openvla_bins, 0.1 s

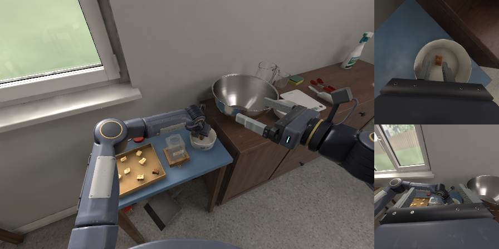R 174 -37 432, -64 -42 64, 76 -40 51, 110. L 68 52 878, 18 39 90, 90 31 -31, 29. Base. Camera 706, 0 -71 -71

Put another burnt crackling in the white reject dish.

128 128 128 128 128 128 255 121 122 111 125 127 129 101 128 128 128
